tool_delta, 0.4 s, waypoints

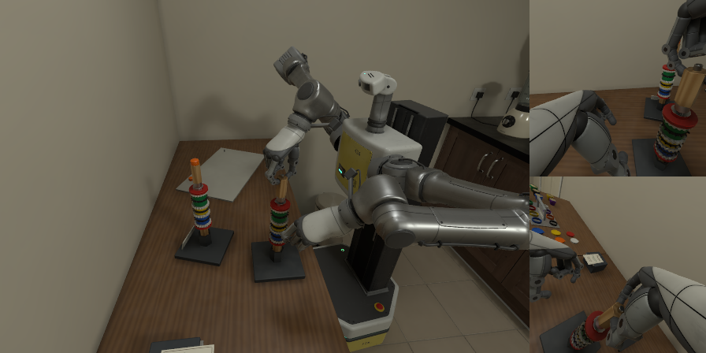R 53 387 613, 1 100 0, -81 1 -59, 10, tips 17 33 122, 19 69 123, 7 48 68, -11 45 61. L 98 479 498, -19 87 46, 92 0 38, 32, tips 14 -17 123, 16 -84 124, 7 -47 80, -11 -43 71. Base. Camera 710, 1 52 85, 100 -2 0

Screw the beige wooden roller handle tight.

R500500499499499521490t501515495i502486494m500500499r500501500 L500500500500500500499t500501500i500500499m500500500r500500500 B500500500
